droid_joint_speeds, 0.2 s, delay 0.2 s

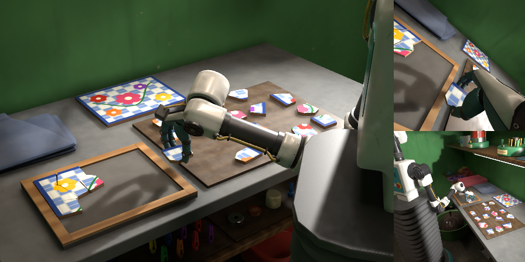R joints 4 7 103 -19 -79 42, 446 -340 914, 1 -3 -100, 74 -67 3, 50, tips 15 14 125, 23 80 125, 6 79 125, -10 43 56, -22 42 51. Torso joints 454. Base. Camera 111 720 1599, 23 -84 -49, -97 -26 -1

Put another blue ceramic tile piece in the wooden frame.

[0.67, -0.22, -1.01, -0.25, 0.44, 0.03, 0.63, 0.000, 0.000, 0.000, 0.000, 0.000, 0.000, 0.000, 0.000, 0.000, 0.000, 0.000, 0.000, 0.000, 0.000, 0.000, 0.000, 0.000, 0.000, 0.00]
